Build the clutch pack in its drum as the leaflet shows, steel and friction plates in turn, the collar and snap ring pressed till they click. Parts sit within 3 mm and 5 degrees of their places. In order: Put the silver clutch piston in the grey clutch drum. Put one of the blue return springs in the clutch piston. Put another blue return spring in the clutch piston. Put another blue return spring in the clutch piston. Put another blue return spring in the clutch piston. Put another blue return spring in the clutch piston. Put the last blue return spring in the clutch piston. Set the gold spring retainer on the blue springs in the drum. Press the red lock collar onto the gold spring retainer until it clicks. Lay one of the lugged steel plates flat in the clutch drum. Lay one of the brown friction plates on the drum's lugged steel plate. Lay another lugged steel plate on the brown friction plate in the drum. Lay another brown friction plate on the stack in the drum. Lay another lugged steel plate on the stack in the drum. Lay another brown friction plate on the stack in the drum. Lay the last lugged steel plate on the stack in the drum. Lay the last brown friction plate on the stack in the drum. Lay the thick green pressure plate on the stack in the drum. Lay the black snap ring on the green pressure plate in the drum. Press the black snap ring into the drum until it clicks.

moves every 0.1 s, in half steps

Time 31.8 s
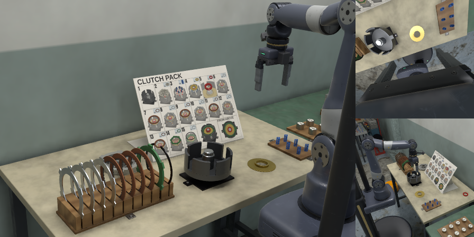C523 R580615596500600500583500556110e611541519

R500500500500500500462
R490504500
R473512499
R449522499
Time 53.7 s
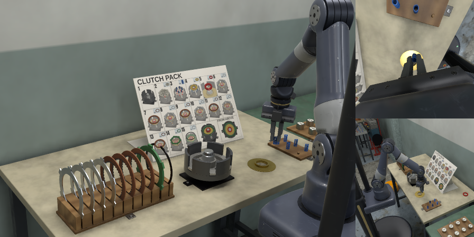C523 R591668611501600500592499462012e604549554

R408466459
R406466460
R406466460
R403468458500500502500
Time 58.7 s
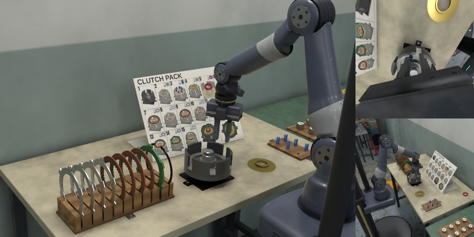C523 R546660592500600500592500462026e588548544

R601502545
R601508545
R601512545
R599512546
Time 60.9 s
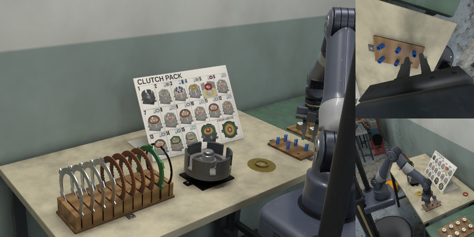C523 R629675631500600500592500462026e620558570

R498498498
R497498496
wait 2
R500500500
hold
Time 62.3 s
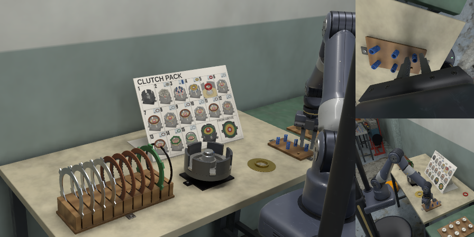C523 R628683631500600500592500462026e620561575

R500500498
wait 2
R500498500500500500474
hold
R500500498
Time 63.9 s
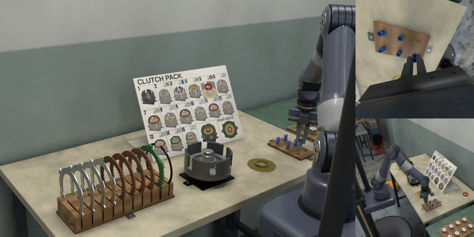C523 R618675624500600500592500462012e616555568

R411468444
R411468444
R411470442
R409470443
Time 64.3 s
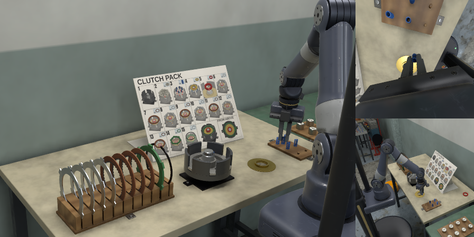C523 R599668612501600500592500462012e608549556

R411470444
R411470444
R409470445
R409470445
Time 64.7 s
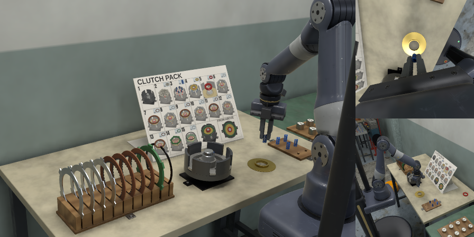C523 R579662600501600500592500462012e602545545

R409470443
R409474443
R407478443
R405484444
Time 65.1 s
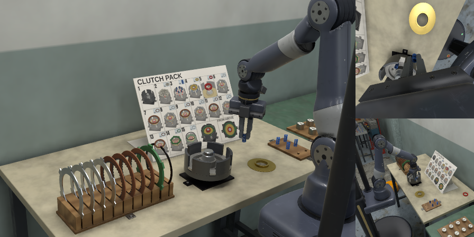C523 R559657588501600500592499462012e599544537

R407490443
R407496443498500502500
R407500443
R405502444
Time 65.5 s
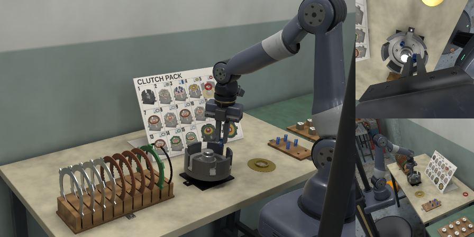C523 R539656576501600500592499462012e592545535

R414510448
R443540465
R471566483
R491564495
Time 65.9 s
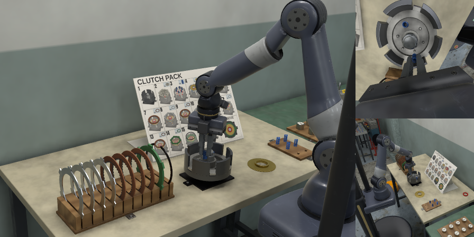C523 R529666569501600500592499462012e582548537

R498546500
R502522500
R502506500
hold
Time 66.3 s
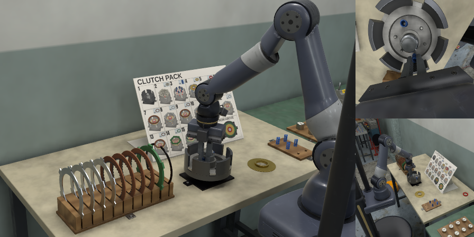C523 R528670569500600500592500462012e578550539

hold
hold
hold
R504498501
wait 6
R502500500
R502502500
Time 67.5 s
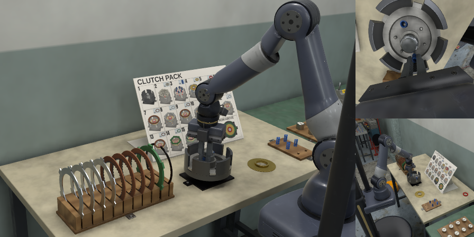C523 R529670569500600500592500462012e578550539

R502506500
R502508500
R502508500
R502510500
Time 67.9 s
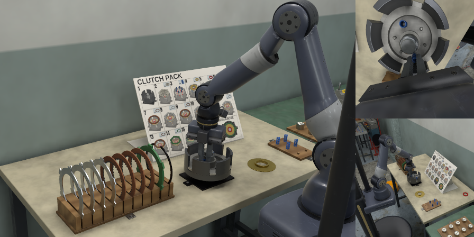C523 R529672569500600500592500462012e577550540

R500510500
R500510500
R502506500
hold
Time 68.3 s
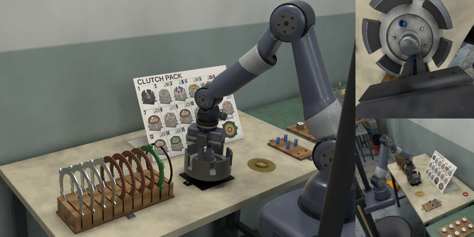C523 R529674569500600500592500462012e576551540

R502500500
hold
hold
R502500500500500500510
R502500500500500500509
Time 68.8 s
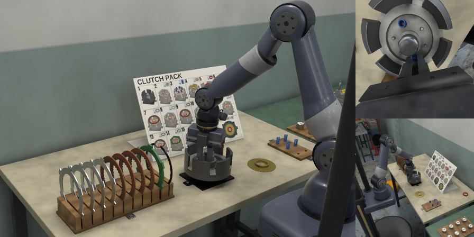C523 R529674569500600500592500462022e576551540

hold
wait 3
R502484502500500500505
R502464502
R512442508
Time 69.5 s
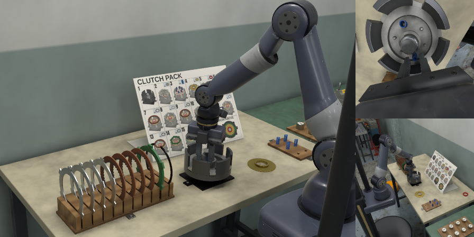C523 R529670569500600500592500462026e578550539

R523430516500496500500
R547450536500484500500
R570478553500472500500
R584496562500468500500
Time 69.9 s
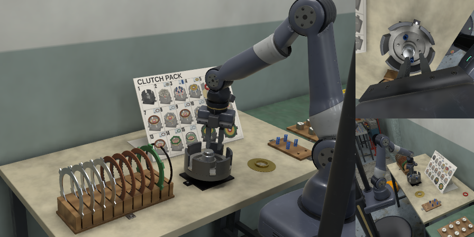C523 R538660576500600500596500472026e588546537

R584500564500470500500
R587504566500472498500
R587506566502472498500
R584508564502470500500
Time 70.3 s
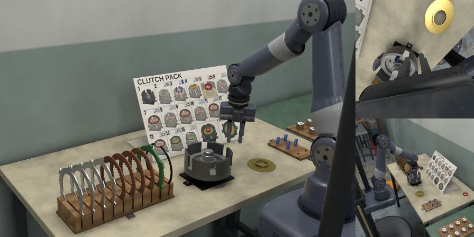C523 R556661590500600499600500494026e594546541

R584510564502468500500
R584514564500468498500
R584516564500468498500
R584518564502468498500
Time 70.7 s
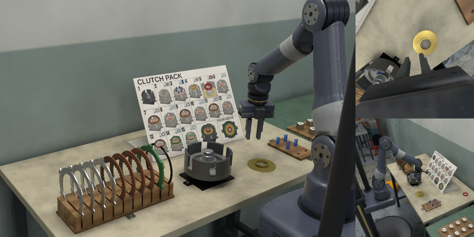C523 R574664604499600499598501517026e599547549

R587518566502468498500
R584518564502470500500
R582518565502470500500
R582518565500470498500
